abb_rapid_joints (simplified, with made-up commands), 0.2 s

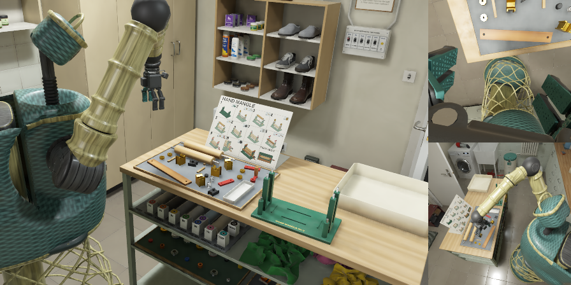R joints 151 -1 60 107 -28 -60 71, 489 226 333, 0 0 -100, 0 -100 0, 112. Torso joints 628. Base. Camera -106 -1324 908, 46 78 -41, 87 -49 4
MoveAbsJ [151.4,-1.2,60.0,106.5,-27.8,-60.4,71.3], v10, fine, tool0;
g_MoveTo 111.9;
Set_torso [627.8];
Set_base [0.0,0.0,0.0];

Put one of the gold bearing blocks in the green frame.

MoveAbsJ [149.2,-1.9,58.8,105.7,-29.4,-59.3,68.8], v150, fine, tool0;
g_MoveTo 71.9;
